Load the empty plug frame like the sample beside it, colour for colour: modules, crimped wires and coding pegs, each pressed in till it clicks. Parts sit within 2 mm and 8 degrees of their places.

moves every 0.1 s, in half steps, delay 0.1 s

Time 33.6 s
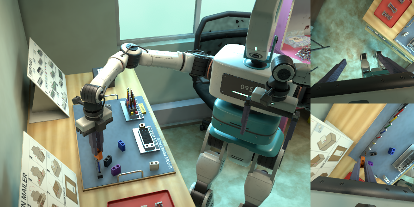C535 R451723486499600500575501566015e476656557 L592682459500600500414500551128e666627448

R558512571500592498500
R557512567500592498500
R555512567500592498500e504512569
R555512567502592498500
R557512567500590498500
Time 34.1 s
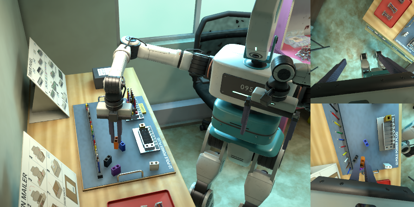C535 R468727507500600499598500479015e475660584 L592682459500600500414500551128e666627448

R556512569500590498500
R560512571500592498500
R565514578502590498500
R567522582502580498500
R567532582500566498500
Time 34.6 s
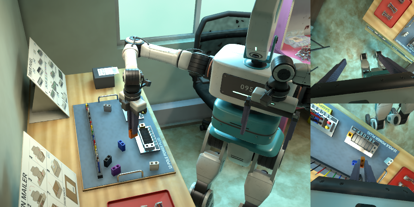C535 R482730525499600499556500417015e479669601 L592682459500600500414500551128e666627448

R549536560500540498500
R525534529e519528524
R509524511502502498500
R502514504
R502506502
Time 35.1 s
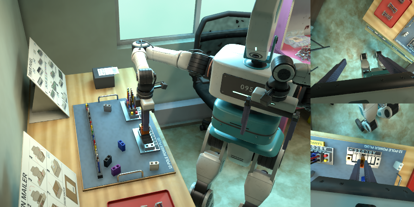C535 R493738538500600499527499404015e486679613 L592682459500600500414500551128e666627448

hold
hold
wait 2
R500502500502500498500
R500506500504502498500
R500510500
